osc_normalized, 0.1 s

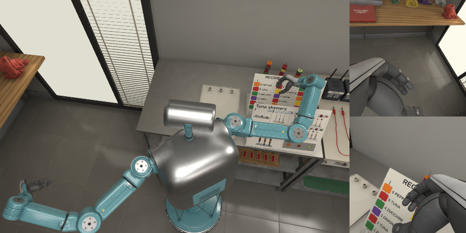R 169 -655 290, 17 41 -90, 90 -44 -3, 36, tips 15 21 124, 21 73 126, 4 72 125. L 218 684 340, 37 -64 -67, -52 -74 42, 36, tips 15 -21 125, 21 -72 126, 4 -72 125. Base. Camera -377 216 1433, 49 -18 -85, -44 -90 -6

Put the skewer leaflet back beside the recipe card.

[0.012, 0.019, 0.003, -0.017, 0.006, 0.010, 0.24, 0.000, 0.000, 0.000, 0.000, 0.000, 0.000, 0.000, 0.000, 0.000, 0.000, 0.000, 0.000, 0.000, 0.000, 0.000, 0.25, 0.000, 0.000, 0.000, 0.000, 0.000, 0.000, 0.000, 0.000, 0.000, 0.000, 0.000, 0.000]
